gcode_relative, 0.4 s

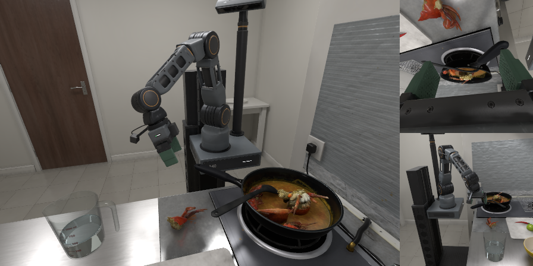R 353 -232 196, 18 35 -92, -97 22 -10, 94. Camera 913 -265 503, -90 20 -39, 22 97 -2

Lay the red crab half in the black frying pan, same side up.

G91 G1 X46.6 Y6.9 Z-35.7 A2.2 B3.3 C15.2 S94.0
